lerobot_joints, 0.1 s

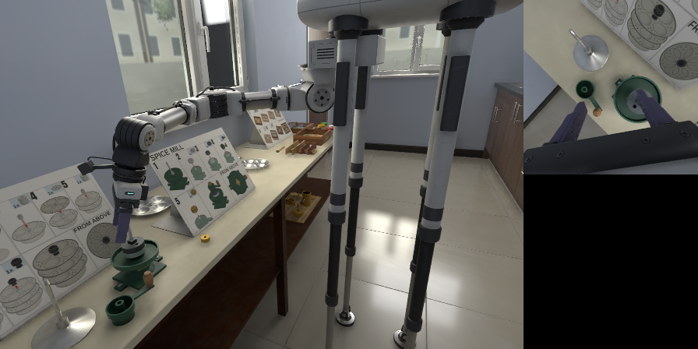R joints -36 91 -93 69 77 -74 -130, 498 661 175, 18 29 -94, 84 -54 -1, 80. Torso joints 674. Base. Camera -82 1015 515, 45 -82 -36, -88 -46 -6
{"j1.pos": -35.7, "j2.pos": 90.7, "j3.pos": -92.6, "j4.pos": 68.6, "j5.pos": 76.6, "j6.pos": -74.1, "j7.pos": -130.3, "grip.pos": 73, "t1.pos": 674.4, "forward.pos": 0.0, "left.pos": 0.0, "turn_left.pos": 0.0}

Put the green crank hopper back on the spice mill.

{"j1.pos": -43.0, "j2.pos": 88.1, "j3.pos": -93.4, "j4.pos": 60.2, "j5.pos": 74.3, "j6.pos": -72.3, "j7.pos": -128.7, "grip.pos": 73, "t1.pos": 674.4, "forward.pos": -0.1, "left.pos": -0.2, "turn_left.pos": 0.0}
